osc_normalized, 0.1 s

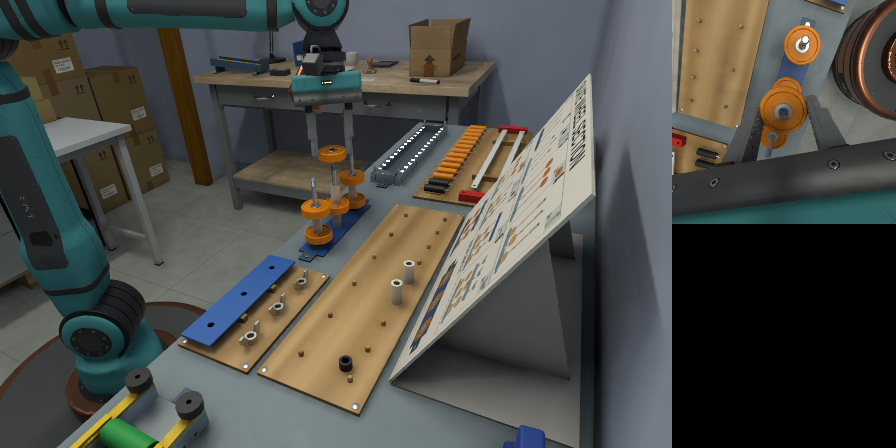R 542 218 150, 10 -18 -98, -88 -47 0, 47. Camera 869 -404 397, -41 77 -49, 90 43 -6

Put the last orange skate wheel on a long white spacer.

[0.001, -0.003, -0.019, 0.000, 0.000, 0.000, 0.33]
